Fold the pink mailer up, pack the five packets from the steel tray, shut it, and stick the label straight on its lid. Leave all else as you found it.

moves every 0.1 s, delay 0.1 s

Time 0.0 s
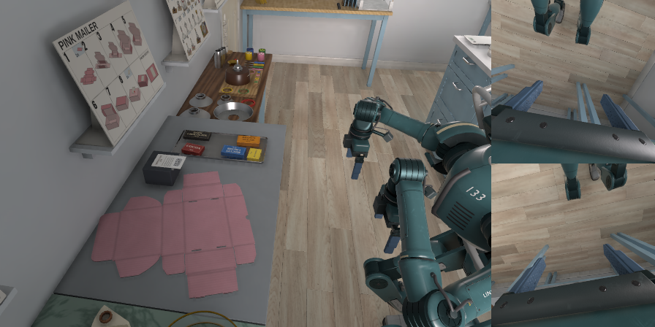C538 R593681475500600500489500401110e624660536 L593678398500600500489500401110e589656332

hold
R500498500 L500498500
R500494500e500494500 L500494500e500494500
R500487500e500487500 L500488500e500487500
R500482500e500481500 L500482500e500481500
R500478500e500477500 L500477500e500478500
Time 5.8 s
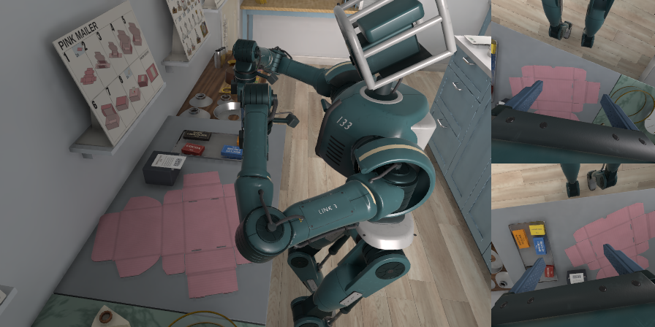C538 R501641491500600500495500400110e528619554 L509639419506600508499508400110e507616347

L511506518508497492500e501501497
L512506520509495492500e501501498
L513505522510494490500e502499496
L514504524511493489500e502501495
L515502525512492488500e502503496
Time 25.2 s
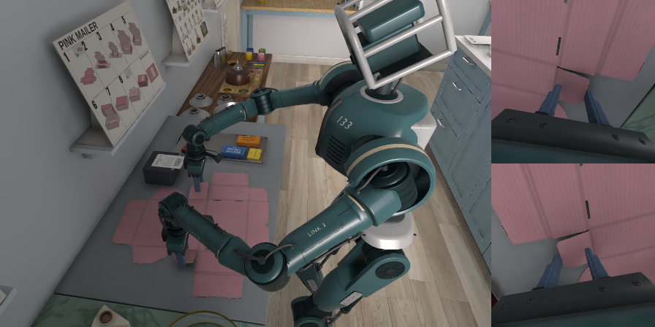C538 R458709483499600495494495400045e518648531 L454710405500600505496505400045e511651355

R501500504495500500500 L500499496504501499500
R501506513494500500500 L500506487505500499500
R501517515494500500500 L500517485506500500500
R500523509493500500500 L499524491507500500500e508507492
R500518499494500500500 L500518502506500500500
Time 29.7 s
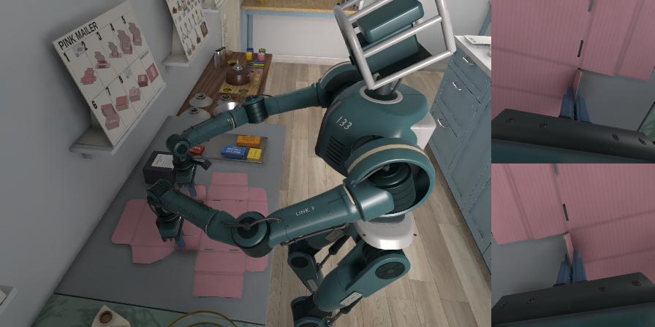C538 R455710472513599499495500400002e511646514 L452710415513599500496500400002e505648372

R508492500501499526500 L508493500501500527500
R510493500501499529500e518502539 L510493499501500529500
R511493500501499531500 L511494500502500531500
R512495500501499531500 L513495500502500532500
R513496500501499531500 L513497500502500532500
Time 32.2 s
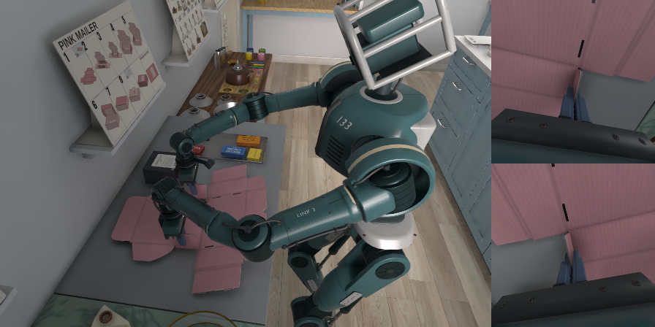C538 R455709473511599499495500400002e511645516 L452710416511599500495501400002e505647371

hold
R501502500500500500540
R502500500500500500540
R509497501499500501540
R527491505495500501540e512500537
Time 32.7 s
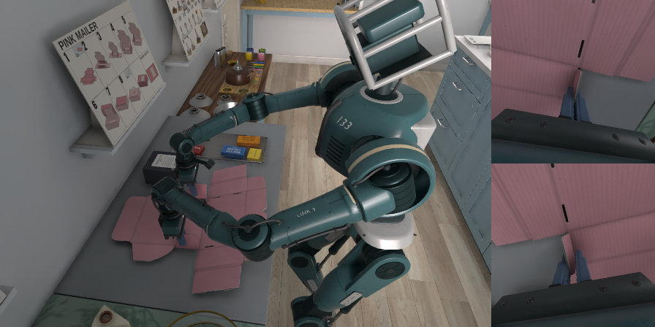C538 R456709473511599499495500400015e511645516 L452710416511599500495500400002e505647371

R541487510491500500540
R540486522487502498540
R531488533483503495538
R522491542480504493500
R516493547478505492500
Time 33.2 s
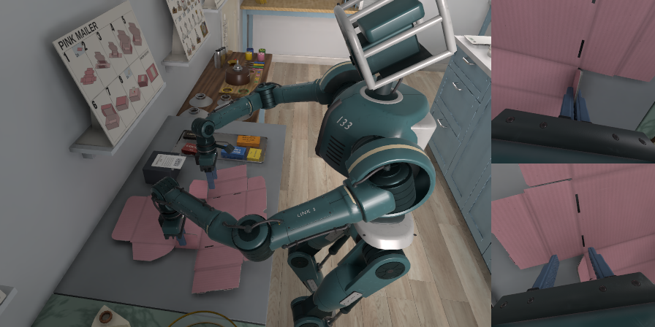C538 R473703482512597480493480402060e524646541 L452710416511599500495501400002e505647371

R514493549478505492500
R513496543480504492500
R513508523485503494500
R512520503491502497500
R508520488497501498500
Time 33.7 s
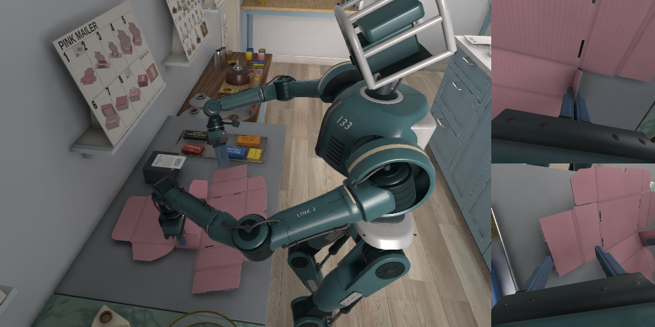C538 R482702504521580444481447417080e542648557 L452710416511599500495500400002e505647371

R504514483
R501507488500500500500
hold
hold
hold
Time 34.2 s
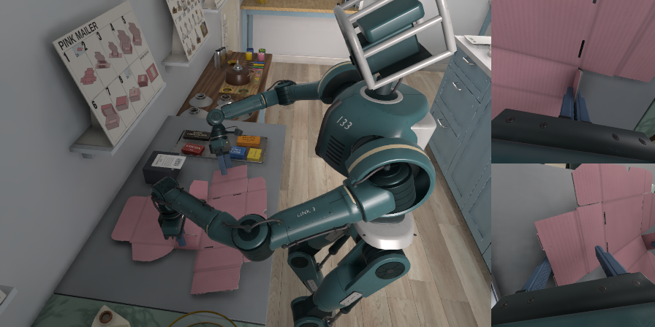C538 R484708499521578442479445419081e542651555 L452710416511599499495500400002e505647371

R500500498
R500499498500500500460
R498495498499500500460
R496490498498500500460e498494501
R496488498498501500460
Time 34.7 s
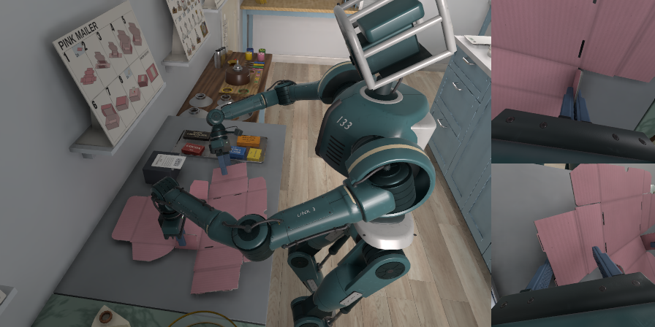C538 R484707499521578441479445419066e542651555 L452710416511599499495500400002e505647371

R496488498498501500460
R496489498497500500460
R496490498497500500461
R498494499
R499498499
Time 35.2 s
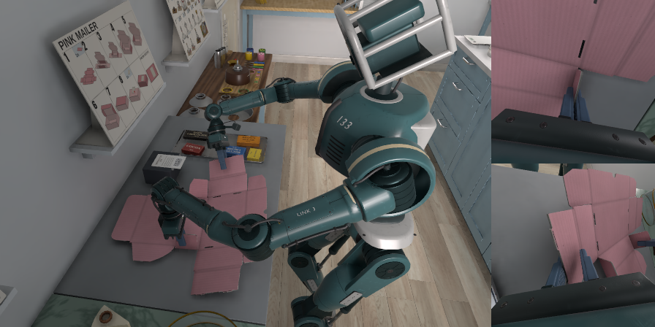C538 R482701498521575438478441422021e541649556 L452710416511599499495500400002e505647371

hold
hold
L500502498499499500540
L501501498499499500540
L506499497499500501540
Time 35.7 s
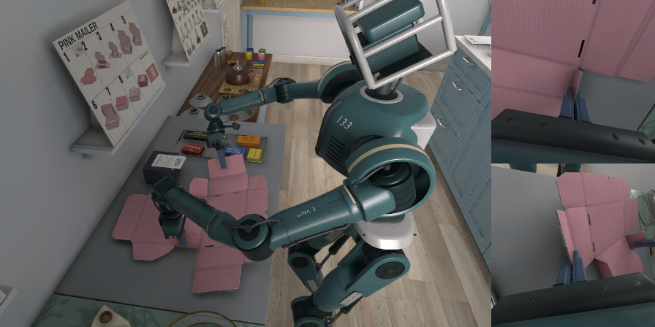C538 R482700497520575437479440423002e541649555 L452710417511599501495501400002e505647371

L522493494503500501540
L536488489507500499540
L538487482510499498540
L533489476512498496540e524503451
L522491468515497494533e526500454
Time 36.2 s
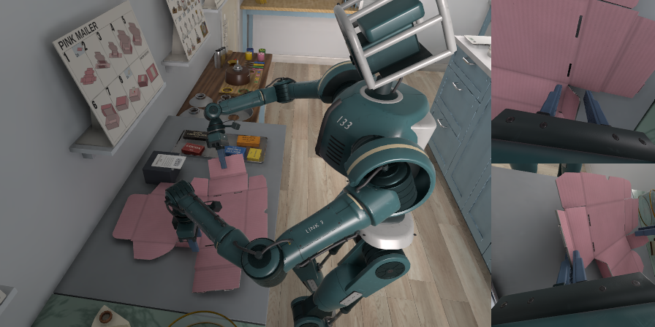C538 R482700498521575437479441422002e541649556 L465705412511599509496510401047e511650354

L513493461518496492500e528500459
L509494458519496491500
L508494458519496491500
L509496460518496491500
L509499465517496492500
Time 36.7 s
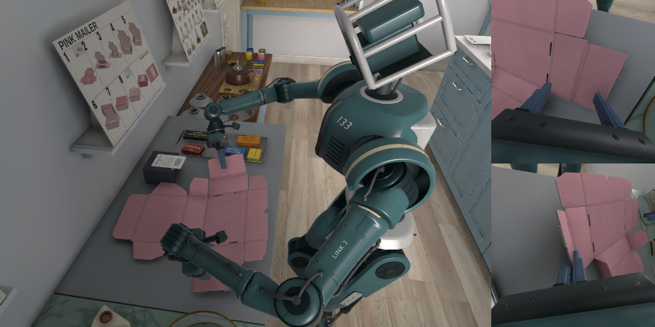C538 R482700498521575437479441422002e541649556 L473701391522588541506541409080e526650332

L510511485511497495500
L510521506
L507519516
L505512517
L502505511
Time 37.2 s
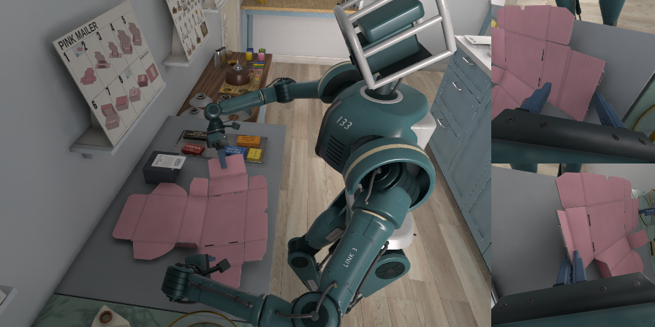C538 R482700498521575437479441422002e541649556 L478707386527578556513555417080e532654329

L500501507
R500500499500501500500 L500500504501500500500
L500500502
hold
L499499500500500500460
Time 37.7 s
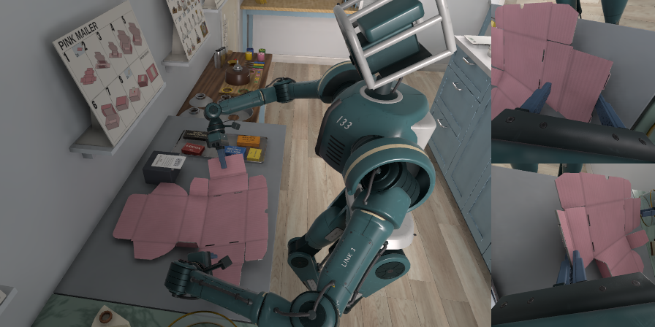C538 R482700498521575437479441422002e541649556 L478709388527578556513555417080e532655330

L498495501501500500460
L497491502502499500460
L497488503502499500460
L497488504503499500460
L496488503503499500460
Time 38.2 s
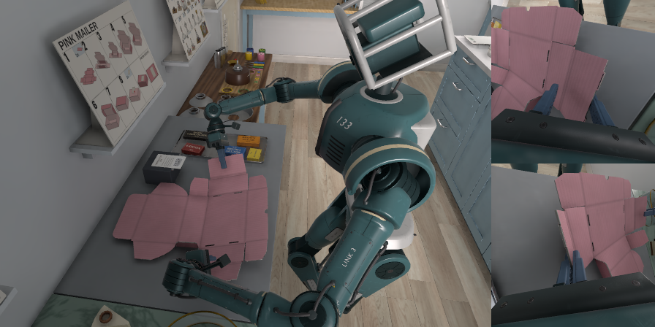C538 R482700498521575437479441422002e541649556 L477705389527577558514556418051e532654330

L496489502502500500460
L498493501501500500467
R500499500502500501500 L500497501499500501500
R501494496510498505500 L501494504491502505500
R501487493518496508500 L502488507483504509500
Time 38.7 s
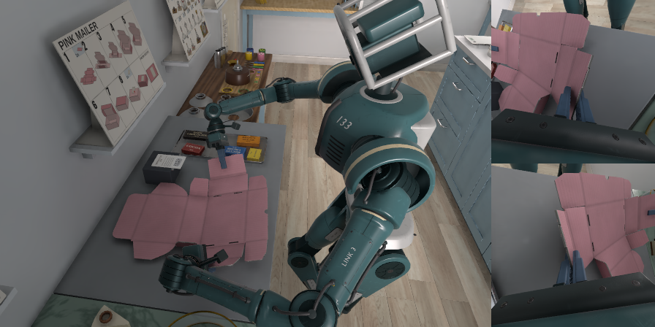C538 R482700497520576438479441422002e541649556 L476701390526576560514558420008e531653329

R502483490521496510500 L503483510480504512500e491483497
R503482485521497511500 L504483514479503512500
R505482479521497511500 L506483519479502511500
R505482474522497510500 L507482524479501510500
R504484467522498508500 L507483531479500509500
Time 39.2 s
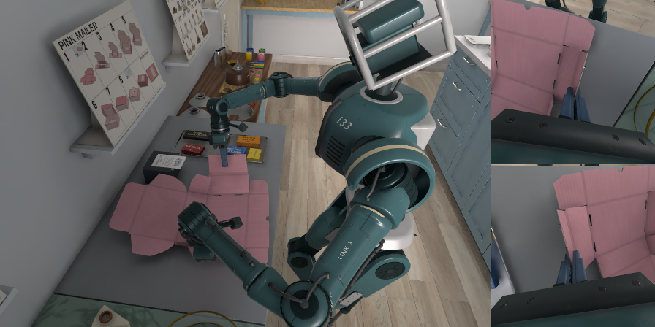C538 R483691490509596472492473404002e535642555 L478692397511596527497527404002e525646330

R503487461522498506500 L507486538478500507500
R502493457523498503500e456489444 L505492543477500504500e457483557
R500497458522498501500e459480439 L502497542478500502500e459473562
R500499473513498500500e475484460 L500499526486499500500e476478542
R501500492502498500500 L500500508498499499500e494493511
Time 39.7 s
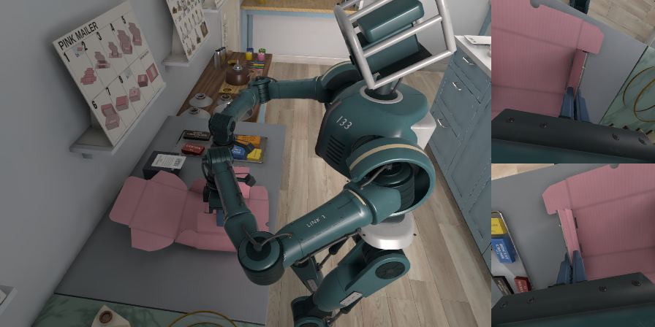C538 R484686470501599516493516402002e513636530 L482686417498599484495484401002e506638356

R502502510491498500500 L499500490510499498500
R503503521483498501500 L499502478517499498500
R503504526479498501500 L499504474520499498500
R502506526479498500500 L499506474521499497500
R502508525480499500500 L499508475521499497500
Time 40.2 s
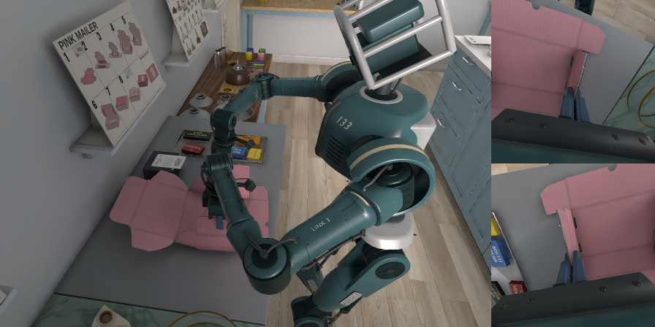C538 R485686475500600499494499400002e521637541 L481687412499600500494500400002e512638344

R501509523480499501500 L499510477521499498500
R501511522480499501500 L499512479521498498500
R501511521482500501500 L499512480519498498500
R500506513489500501500 L499507487511498499500
R500502505 L499502495
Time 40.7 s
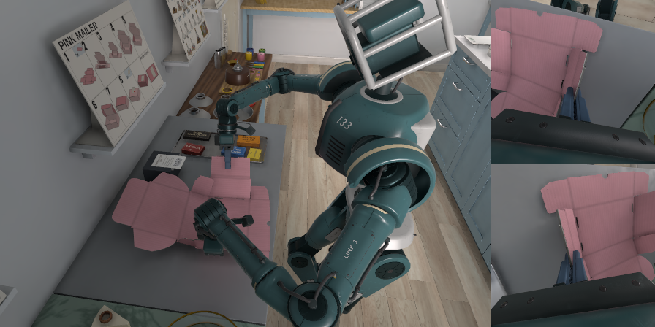C538 R485692488499593462496462408002e541641559 L481692399502592538494538408002e531642324

hold
hold
R500500500500500501540 L500500500500499500540
R500500500500500501540 L500500500500499500540
R500500500500500501540 L500500500500499499539
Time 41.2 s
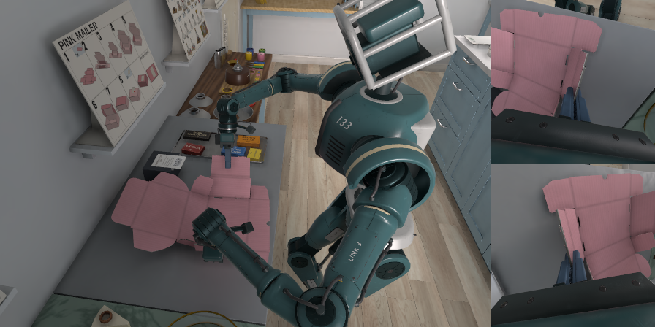C538 R485692489499591459496459409003e543641561 L481693398502591541494541409005e532642323

R500500500500500500532
L500500500500499500500
hold
hold
hold
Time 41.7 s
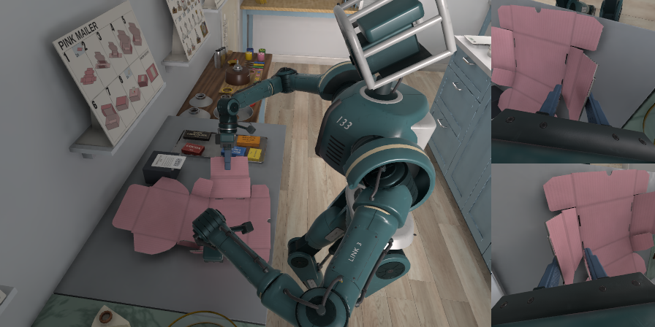C538 R485692489498591459496459409044e543641561 L481693398502591541496541409044e532642323

R503500500 L503500500
R520499502 L520499496
R537498504501500500500 L537499493499500500500
R546498503505500500500 L545499493495500500500
R546501502509500500500 L546500495491500500500
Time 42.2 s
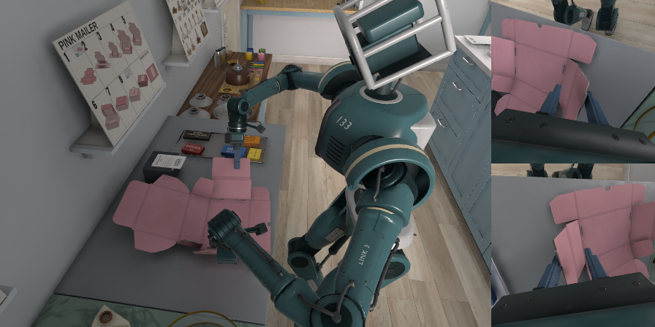C538 R496692490498592461496461408044e549639564 L492692396502592539496539408044e538640319

R543505500512500499500 L543504497488500501500
R539510498514500499500 L539511499486500501500
R523524494515500501500 L523525503485500502500
R505538491515500502500 L505537508485500503500
R497543493511500501500 L497542508489500502500
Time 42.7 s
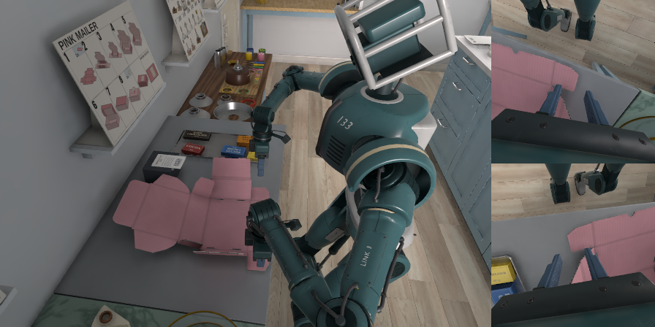C538 R515700488497599485496485401044e551640565 L510700396499599515495515401044e540641317

R498542495506500501500 L498541505495500501500
R500531497 L500531503498500501500
R500520497 L500520503
R499510499 L500510502
hold
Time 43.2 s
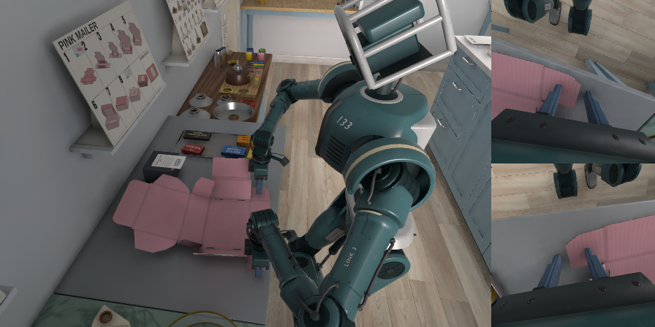C538 R514716486496600493496493400044e546651558 L509717398497600507495507400044e536652325

hold
R502503489499501500500 L500504510
R503502481499502500500 L501503518502502500500
R503502483 L501502517502502500500
R502501490 L501501510
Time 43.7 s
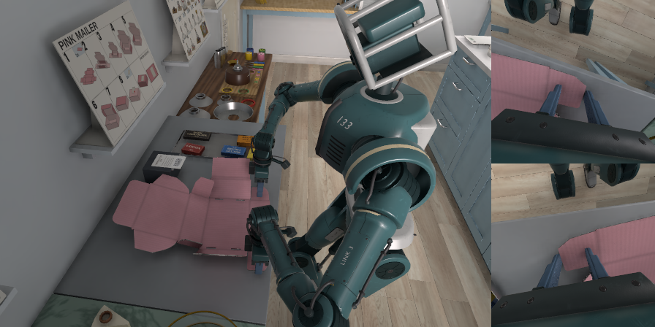C538 R514716482496600495494495400045e544653555 L509717402497600506494505400045e534653327

R502497491497500500500 L500497508
R502492491497500501500 L501492508503500501500
R500488491497500502500 L501488509503500502500
R500486490497500503500 L501486510504500503500
R500486489497500503500e495495500 L501486511504500503500
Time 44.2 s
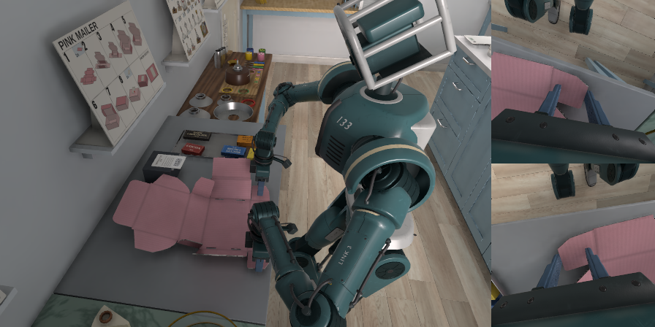C538 R515713482494600496493496400046e543653555 L509714402495600504494504400046e533653328

R500486489 L501487511
R500489491496499502500 L501489510504501502500
R500493495 L500493506
R501499504495500500500 L500499496505500499500
R501506513494500498500 L499506488506500498500
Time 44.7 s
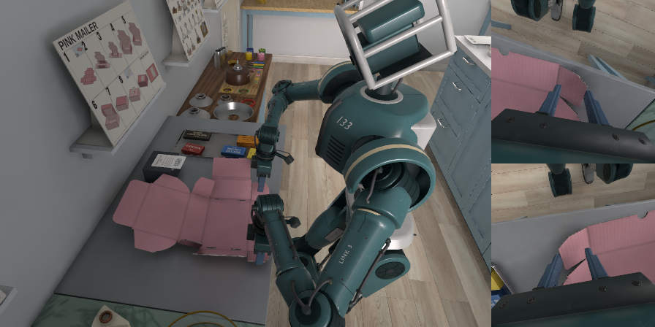C538 R515707480491599494494494400044e541651555 L510708404492599507494506400044e532652328

R501516515493500497500 L499516486506500496500
R500523510493500497500 L500523491507500495500
R500517499494500497500 L500517501506500497500
R499506490495500499500 L501506510505500499500e498501502
R499500488495500500500 L501500513505500500500
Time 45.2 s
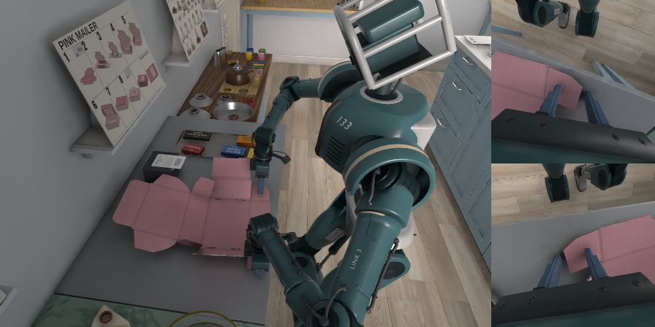C538 R515715484496598483493483402044e549650560 L509716400498598517494517402044e539651322

R499498489494500501500 L500499514506500500500
R499493490490501503500 L500494512511500501500
R500487487485501505500 L501488513517499503500
R500482482483501506500 L502482518518499504500
R500480476484501506500 L503479524517499504500
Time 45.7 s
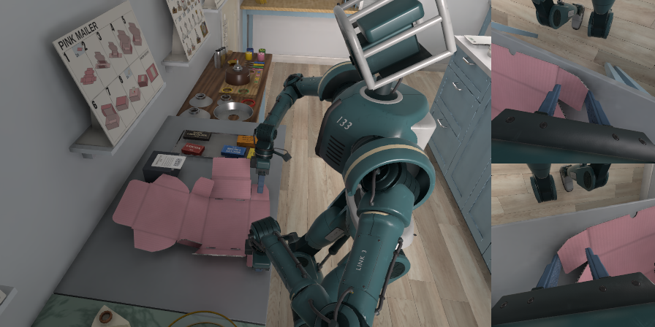C538 R514711480490594468493468406045e553648563 L509712403495594533495532406045e542648319

R499482479492502504500 L501482522509498504500
R498483480498502504500 L500483520503498504500
R496487479500503507500 L498486521500497507500
R495491478501504510500 L497490522500495510500
R494495477501506513500 L497495524501494513500
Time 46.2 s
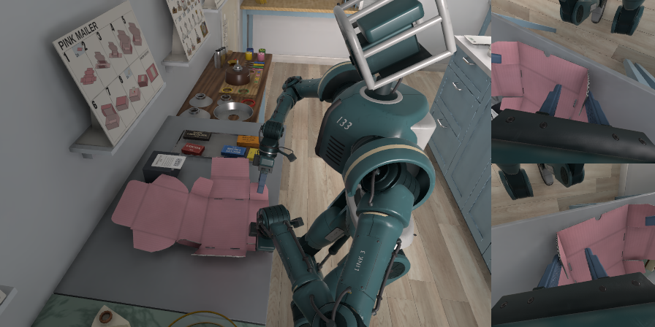C538 R513703468478589460494458409044e552650561 L509703416484589542494542409044e541650320

R494499476500507514500e490523481 L497500524502493514500
R496505477500506513500 L499505524502494513500
R498508481503506512500 L500507520499494512500
R500502498513510514500 L500501502487490513500
R502493516523514517500 L499493483477487514500e483519533
